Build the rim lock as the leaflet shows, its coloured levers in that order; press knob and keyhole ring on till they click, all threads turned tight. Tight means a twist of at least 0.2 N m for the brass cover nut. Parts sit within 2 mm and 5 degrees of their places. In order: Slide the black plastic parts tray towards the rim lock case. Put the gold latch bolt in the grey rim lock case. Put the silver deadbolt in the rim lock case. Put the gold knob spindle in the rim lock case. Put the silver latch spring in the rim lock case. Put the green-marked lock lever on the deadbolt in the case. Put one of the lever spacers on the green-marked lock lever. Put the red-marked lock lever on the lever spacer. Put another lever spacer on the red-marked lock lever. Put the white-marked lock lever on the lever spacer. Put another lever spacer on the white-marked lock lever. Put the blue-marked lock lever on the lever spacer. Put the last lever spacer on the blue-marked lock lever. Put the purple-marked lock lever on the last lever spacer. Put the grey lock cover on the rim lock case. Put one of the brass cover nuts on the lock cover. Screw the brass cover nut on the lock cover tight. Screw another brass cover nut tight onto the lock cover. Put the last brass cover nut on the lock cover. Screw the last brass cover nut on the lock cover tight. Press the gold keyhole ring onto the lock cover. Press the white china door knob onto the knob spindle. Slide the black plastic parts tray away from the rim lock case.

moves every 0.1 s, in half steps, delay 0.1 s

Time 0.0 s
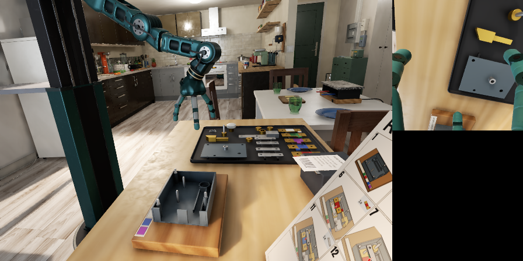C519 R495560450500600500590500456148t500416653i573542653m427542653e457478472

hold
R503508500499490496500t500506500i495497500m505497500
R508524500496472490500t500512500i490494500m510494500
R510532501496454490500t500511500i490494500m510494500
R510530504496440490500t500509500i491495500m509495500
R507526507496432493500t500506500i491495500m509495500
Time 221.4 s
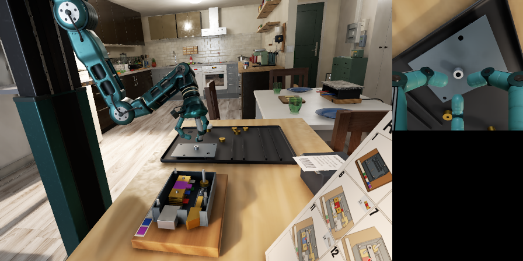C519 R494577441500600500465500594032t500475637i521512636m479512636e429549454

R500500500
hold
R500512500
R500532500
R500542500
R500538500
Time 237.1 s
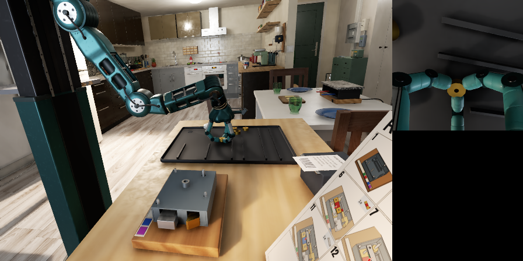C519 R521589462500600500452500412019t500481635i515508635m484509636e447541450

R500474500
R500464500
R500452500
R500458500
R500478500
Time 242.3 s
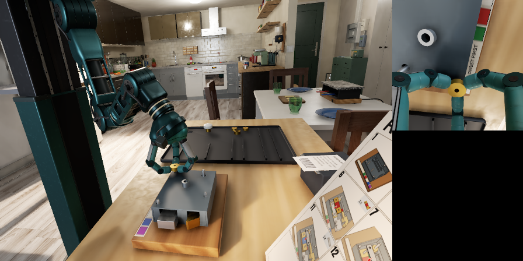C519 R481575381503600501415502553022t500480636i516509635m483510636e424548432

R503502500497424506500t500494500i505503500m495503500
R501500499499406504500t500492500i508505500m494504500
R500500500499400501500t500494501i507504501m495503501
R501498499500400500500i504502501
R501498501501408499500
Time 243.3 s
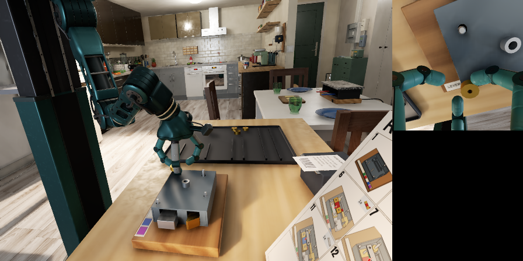C519 R483575384500600499414500449042t500471636i527516637m476514636e429543423

R469502503i496498499
R469500489i495497499
R476500476i495497498
R495500470
R511502474i501500500
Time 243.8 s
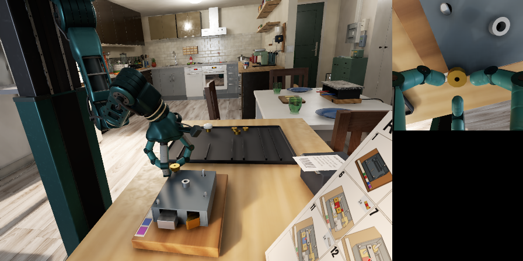C519 R477575381500600500414500449039t500471636i524514636m476514636e427543421

R514500471
R512500470t500503500
R521500478
R532500492t500504499
R528500511
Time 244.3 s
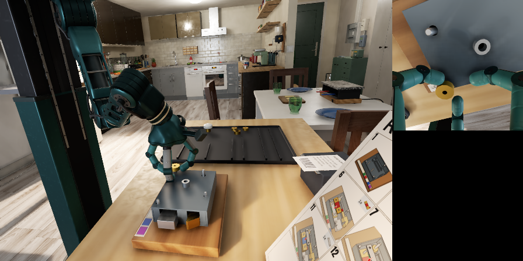C519 R481575376500600500414500449039t500472637i524514636m476514636e431540417

R517500522t500499500
R517500528t500499500
R520500528
R509500531m505497498
R492500531
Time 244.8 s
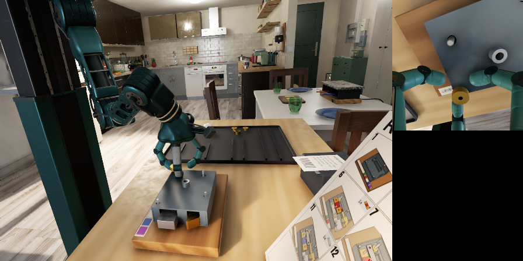C519 R486575381500600500414500449042t500472636i524514636m473516638e432542421

R475502517
R470500502m499500500
R469500501
R469500503
R472502492i496498499
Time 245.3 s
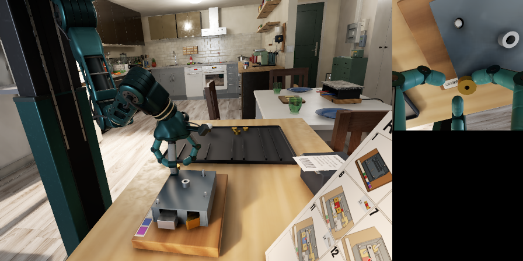C519 R480575384500600500414500449042t500472636i528516638m476514636e428544423

R477502475i495497498
R495500470i498499499
R511500474
R514500471
R512500470t500503499
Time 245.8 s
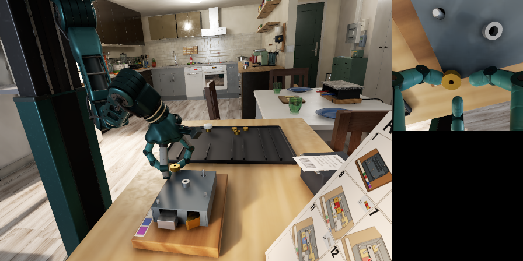C519 R478575379500600500414500449041t500469637i524514636m475514636e428542419

R522500480t500504499
R532500492
R528500511
R517500522t500499500
R517500528
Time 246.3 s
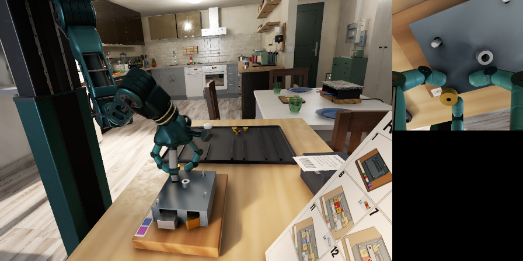C519 R484575377499600500414499449041t500473636i524514636m473516637e432541418

R519500527m504498499
R508500530m505497498
R491500533m506497498
R478500520m503498499
R472500503m500500501
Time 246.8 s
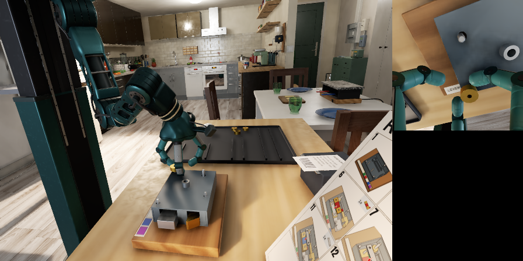C519 R484575385500600500414500449039t500471636i524514636m476514636e430543423

R469500501
R469502503
R470502491
R476500476i496498499m499500500
R495498470
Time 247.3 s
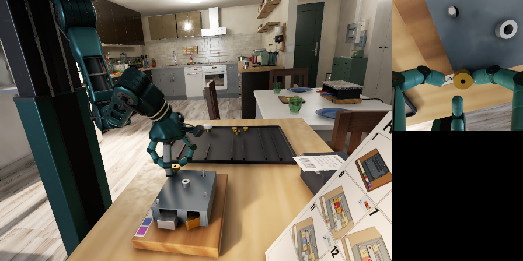C519 R477575383500600500414500449040t500471636i525514636m476514637e427544422

R511500474
R514500471t500502500i501500500
R512502470
R522502480t500504499
R532500492
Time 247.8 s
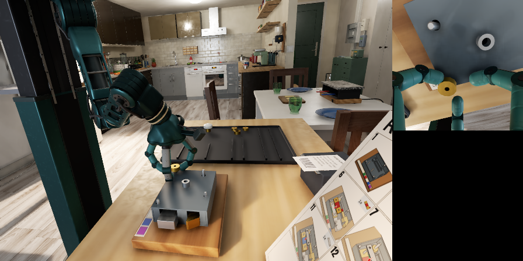C519 R480575376500600500414500449041t500470637i524514636m475514637e430541418

R528498511
R517498522t500499500
R517500528t500499500m502499499
R519500527m504498498
R509500531m505497498
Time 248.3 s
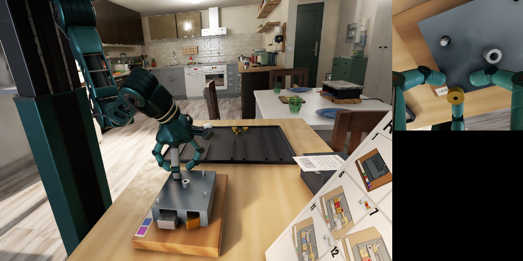C519 R485575380499600500414500449043t500472636i525514636m471516638e432541419

R492500534m506497497
R476502519m503498499
R470500502m501500500
R469500501m499501501
R469502503i497498499
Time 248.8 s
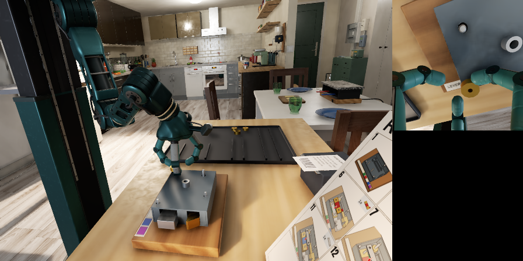C519 R482575384500600500414500449041t500472636i527516637m477513636e428544423

R470502491
R477500475i495497499
R495498470i498499499
R511500474
R514502471i501500500
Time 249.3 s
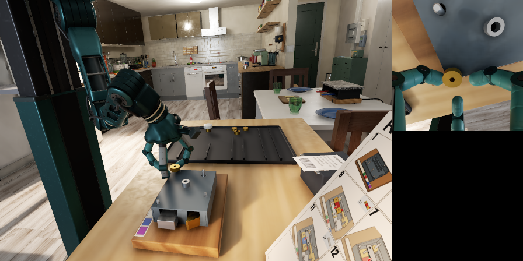C519 R477575381500600500414500449041t500469637i524514636m476514637e428543420

R509502470t500503499
R504500479t500504499
hold
Rt500504499
Rt500504498
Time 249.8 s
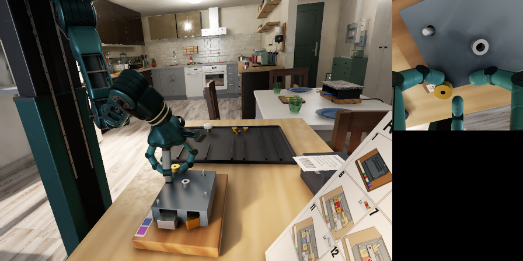C519 R479575376500600500414500449041t500470637i524514636m476514637e429541418

R500500500t500505498
R514500500
R530500501
R528500511t500501499
R517500522t500498501
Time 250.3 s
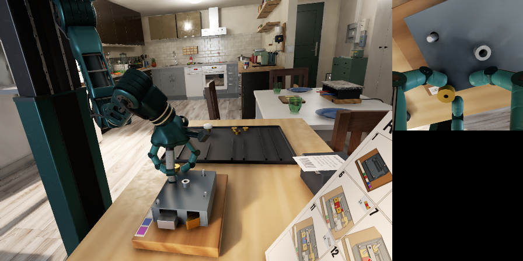C519 R483575376499600500414499449038t500475635i524514636m475515637e432540417

R517500528t500497501
R520500528m504498498
R509500531m505497498
R491500533m506497497
R476502519m503498499
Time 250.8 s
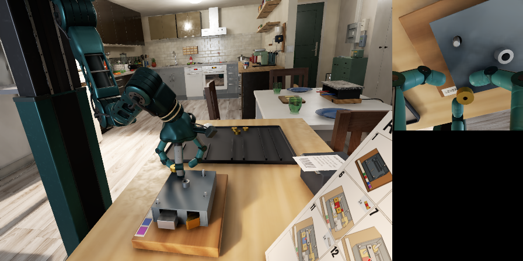C519 R486575383500600500414500449040t500472636i524514636m475514636e431543422

R472500503m500500501
R469500501m499501501
R469502503
R470502491i496498499
R476500476
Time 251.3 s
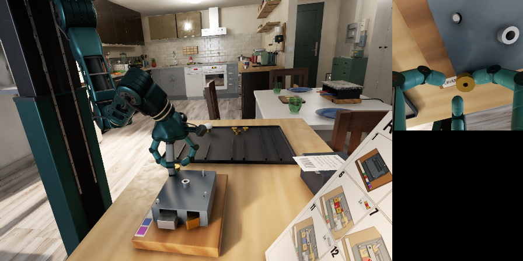C519 R479576384500600500414500449042t500472636i527516637m476514637e427544423

R494500472
R511500474
R515500470i501500500
R514500469t500503499
R522502480
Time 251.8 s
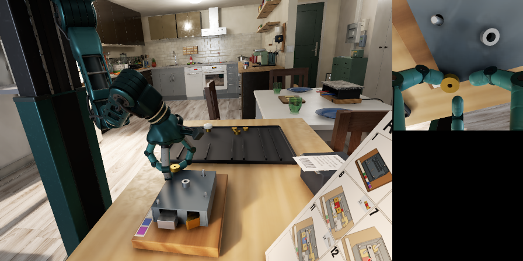C519 R479575378500600500414500449041t500469637i524514637m476514637e429542418

R531500494t500504499
R527500512t500501500
R517498522
R517500528t500499500
R519500527
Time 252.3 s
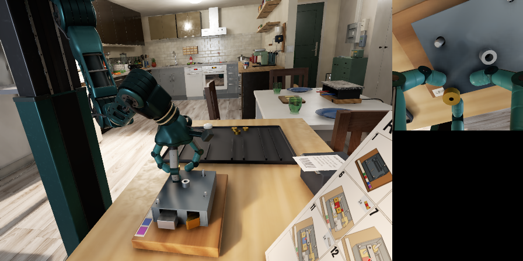C519 R484575378499600500414500449042t500473636i525514637m472516638e432541419

R509500531m505497498
R492500531m506497498
R476502519m503498499
R472500503m500500499
R469500501m499501500
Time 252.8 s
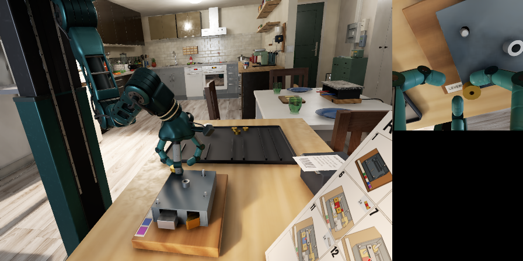C519 R483576384500600499414500449040t500472636i526515637m477513636e429544423

R469500503i497498499
R470502491
R476502476i495497498
R495500470i498499499
R511500474
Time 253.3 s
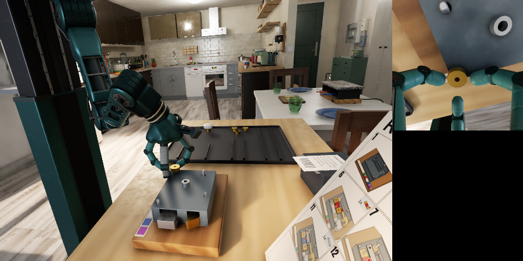C519 R476576381500600500414500449040t500471636i524514636m476514636e427544422

R516500471
R514500469t500503499
R521500478t500504499i501500500
R531500494t500504499
R528500511t500501500
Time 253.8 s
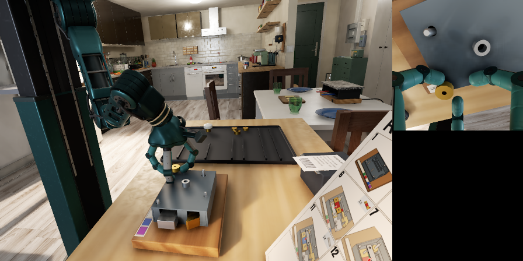C519 R481576376499600500414500449039t500472636i524514636m476514636e431540417

R517498522
R517500528t500499500
R520500528
R509500531m505497498
R491500533
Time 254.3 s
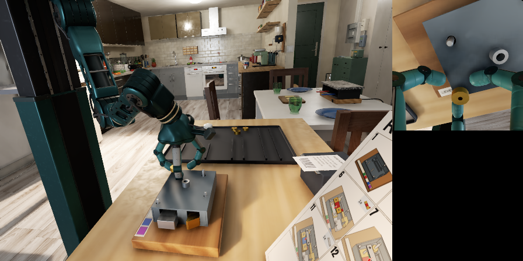C519 R486576381500600500414500449042t500472636i524514636m472516637e432542421

R476500519m503498499
R472500503m500500501
R469500501
R469500503
R470502491i496498499
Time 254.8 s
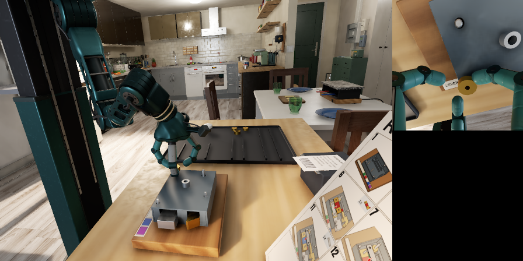C519 R480576384500600500414500449042t500472636i528516637m476514637e427544424

R476502476i495497499
R495500470i498499499
R511500474
R516500471i501500501
R514500469i501500501
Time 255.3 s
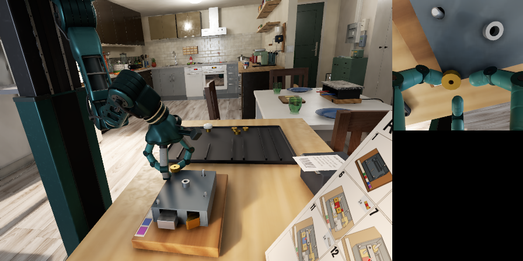C519 R478576380500600500414500449041t500469637i524514636m476514637e428542420

R521500478t500504499
R531500494
R528500511
R517500522t500499500
R517500528m501499499
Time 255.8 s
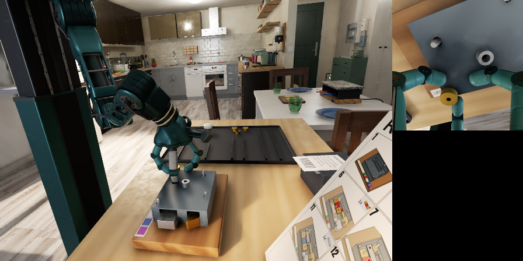C519 R483576377499600500414499449041t500473636i524514637m473515638e431541418

R520500528m503498498
R509500531m505497498
R492500534m505497497
R476500519m503498499
R472500503m501500500
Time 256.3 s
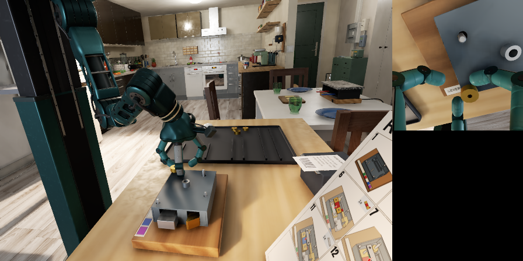C519 R485576385500600500414500449040t500471636i525514637m476514636e430543423

R469500501m499500501
R468502502i497498498
R470502491
R476502476i496497498
R495500470
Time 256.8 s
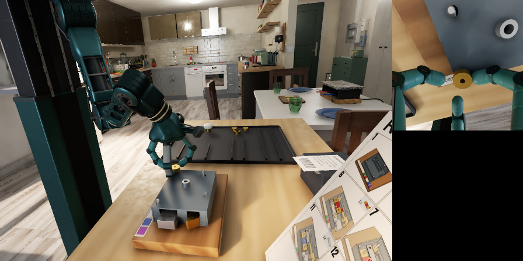C519 R477576383500600500414500449040t500471636i525514636m476514636e427544423

R511500474i500500501
R515500473t500502500i501500501
R509500470t500503499
R504500479t500504499
hold
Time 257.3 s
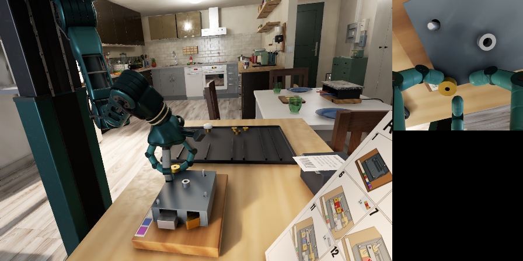C519 R479576377500600500414500449041t500469637i524514637m476514636e429541418

Rt500504499
R497500500
R500500500t500503499
R516500501t500503499
R531500502
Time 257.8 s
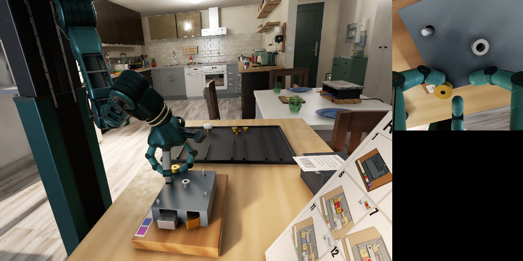C519 R480576376500600500414500449039t500472637i524514637m476514636e430541418

R528500511
R516500521t500498500
R517500528
R522502529
R509500531m505497498
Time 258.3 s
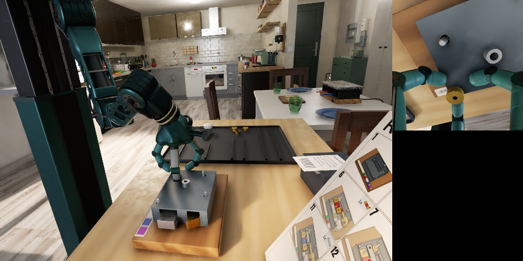C519 R485576380499600500414500449043t500472636i524514637m471517638e432541420

R491500533
R476500519
R472500503m501500500
R469502501i499499499m499500500
R469502503
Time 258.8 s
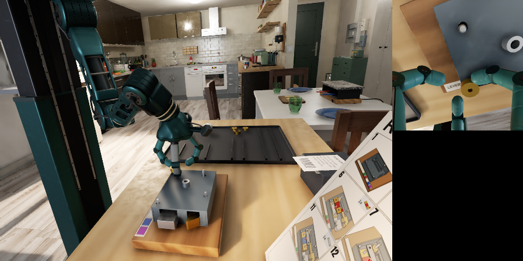C519 R482576384500600500414500449041t500472636i527516638m476514636e428544423

R469502492i496497498
R476502476i495497498
R495500470i498499499
R512500473i500500501
R516500471t500501500
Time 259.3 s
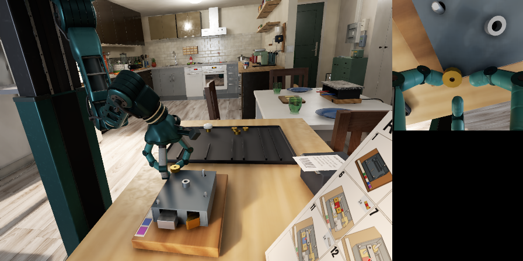C519 R477576381500600501414500449040t500470637i524514636m476514636e427543421

R512500470
R513502496t500504499
R516500521500498500500
R512500525500484500500
R504500513500470500500
